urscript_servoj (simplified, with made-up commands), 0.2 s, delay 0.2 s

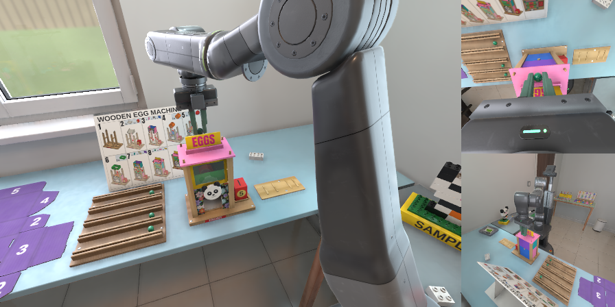R joints -25 32 57 0 91 26, 585 177 1032, 0 1 -100, -2 -100 -1, 17. Torso joints 330. Base. Camera 21 242 1303, 81 -22 -54, -29 -96 -3
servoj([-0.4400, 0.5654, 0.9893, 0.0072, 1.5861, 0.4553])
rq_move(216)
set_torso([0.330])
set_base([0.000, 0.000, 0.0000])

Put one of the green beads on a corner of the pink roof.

servoj([-0.3346, 0.5239, 1.0953, 0.0022, 1.5239, 0.3504])
rq_move(254)
set_base([0.000, 0.000, 0.0001])
